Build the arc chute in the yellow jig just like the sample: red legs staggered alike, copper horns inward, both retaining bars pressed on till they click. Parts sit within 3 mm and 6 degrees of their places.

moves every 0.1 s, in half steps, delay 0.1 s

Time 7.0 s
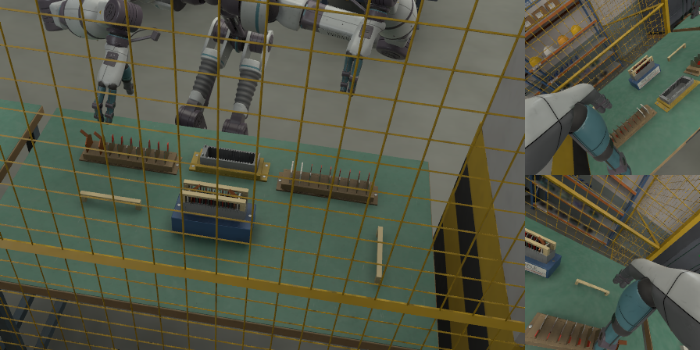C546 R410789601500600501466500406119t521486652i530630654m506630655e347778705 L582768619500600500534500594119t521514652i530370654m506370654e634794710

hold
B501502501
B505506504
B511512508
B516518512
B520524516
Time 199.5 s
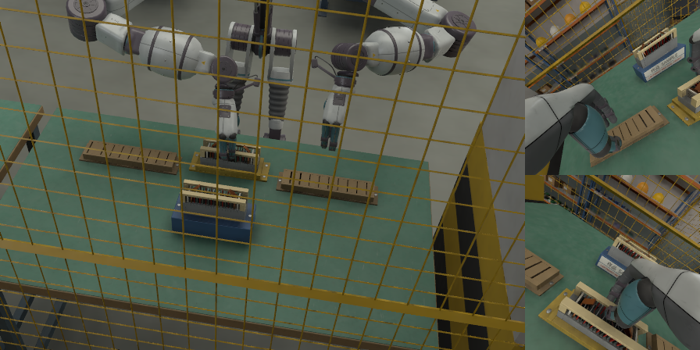C546 R492830598505600496492496400007t522541653i529570654m507568653e382754660 L567811596500600500516500599030t521467653i529417655m506417654e670769681

R500528500i500478490m499488495
R500528500
R500528500
R500528500
hold
hold
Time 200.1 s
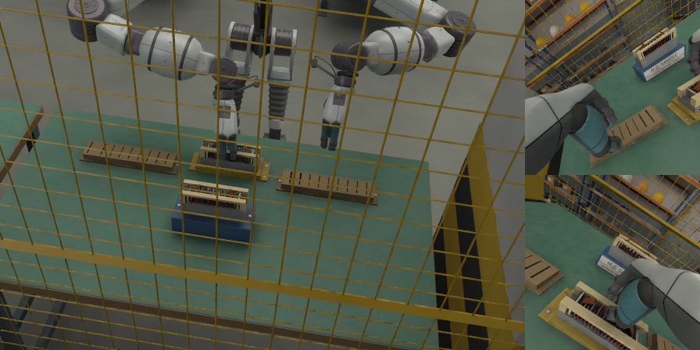C546 R492830598505600496492496400007t522541653i533569654m506568653e382755660 L567811596500600500516500599030t521467653i529417655m506417654e670769681

R502516501t503531488i496483492m501491496
R502506501t502526491i496486494m501492497
R502500501t502522492i497488495m501493497
R500494500t502520494i498488496m500493498e501490498
R500494500t501519494i499489496
R500494500t501518494m500494497
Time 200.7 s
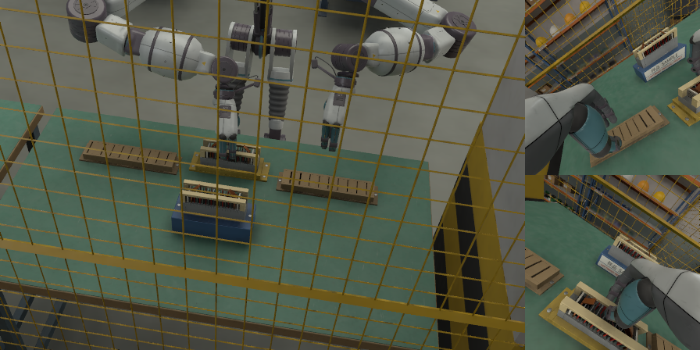C546 R492830598505600497492497400008t522541653i530570654m506569654e382754659 L567811595500600500516500599030t521467653i529417655m506417654e671769681

Rt501517495i500490497
Rt501516496i500491497m500495498
Rt501515496i500492497
hold
Rt501511497i499494498m501496498
R500496500t500504499i500498499m500499499
R500494500t500499500i500501500m500501500
R500492500
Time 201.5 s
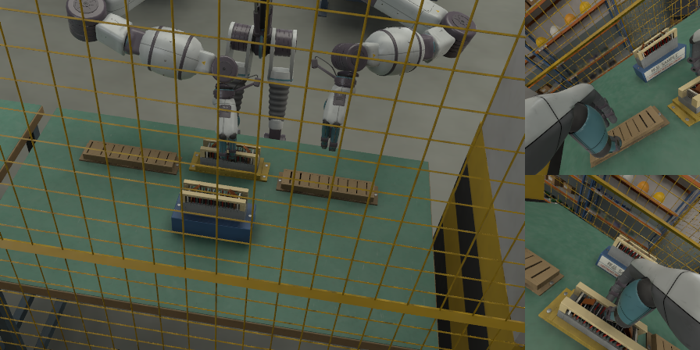C546 R492829598505600497492497400011t521539654i530571655m505569655e382754659 L567811595500600500516500599030t521467653i529417655m506417654e670769681

R499488502i500501500m500501500
R499470502t500500499i500501500m500501500
R495450502t500497500i500503500m500503500e492468503
R475436507t500495500i500507500m500509500e479456515
R452436513502502501500t500497500
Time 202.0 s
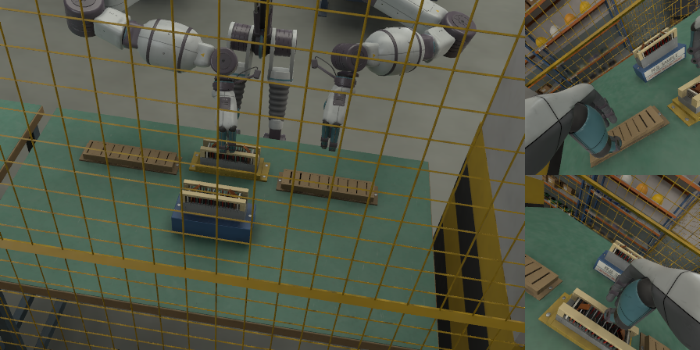C546 R491821598505600496492497400015t521537654i530574655m505572655e381750660 L567811595500600500516500599030t521467653i529417655m506417654e670769681

R426450522t500500499
R403466526501504503500e431472576
R384486531503504503500t500501500e423478594
R374496534503504503500i499500500e421484610
R367500537503504503500e421486626
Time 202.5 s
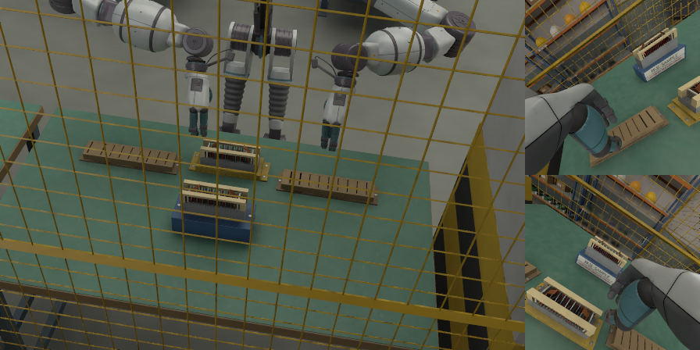C546 R467811605503600497490498401023t521536653i530579655m505579655e365742677 L567811596500600500516500599030t521467653i529417655m506417654e671769681

R366500539503504503500e429488633
R368502538503504503500e441492631
R376500534503504503500e452492625
R389502531504504501500e466496611
R406498525e477492594
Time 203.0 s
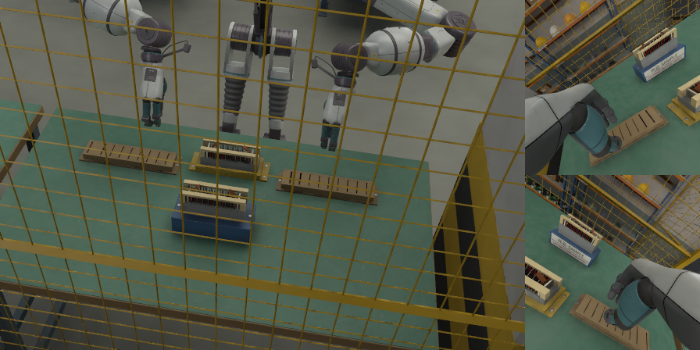C546 R432811615501600499486499401023t521536653i529579655m505579655e347739712 L567811596500600500516500599030t521467653i529417655m506417654e671769681

R433500516501502503500
R459500511501502503500
R481502505
hold
hold
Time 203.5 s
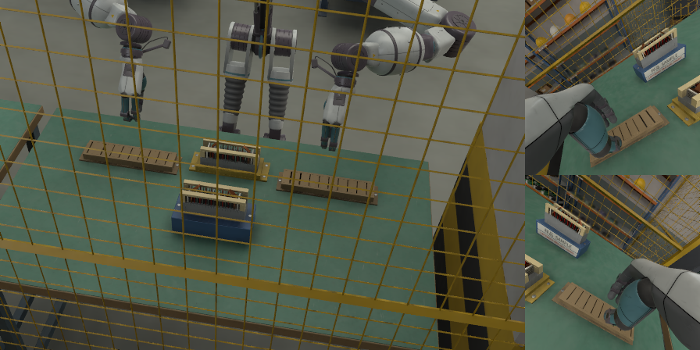C546 R419811619500600500485500401023t521536653i529579655m505579655e344738728 L567811596500600500516500599030t521467653i529417655m506417654e671769681

hold
hold
hold
hold
hold
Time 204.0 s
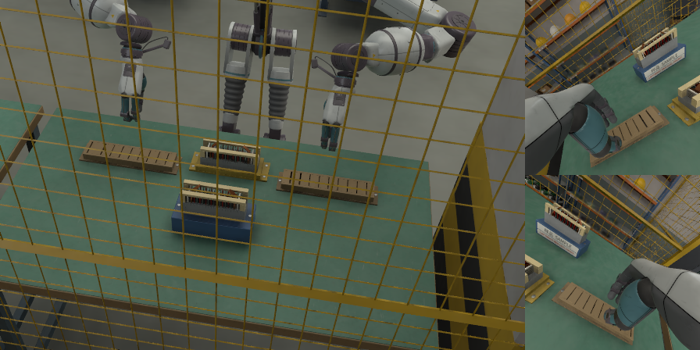C546 R419811619500600500485500401023t521536653i529579655m505579655e344738728 L567811596500600500516500599030t521467653i529417655m506417654e670769681

hold
hold
hold
hold
hold
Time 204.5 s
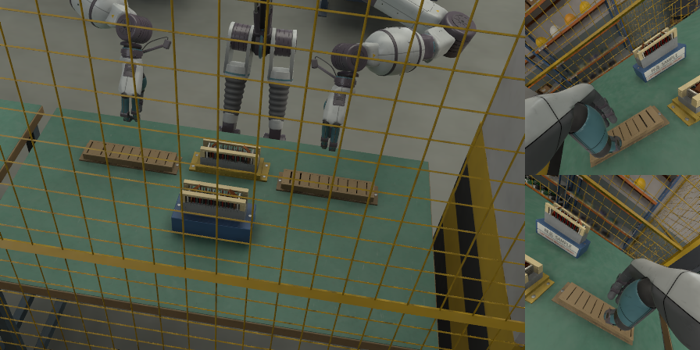C546 R419811618500600500485500401023t521536653i529579655m505579655e344738728 L567811596500600500516500599030t521467653i529417655m506417654e670769681

done
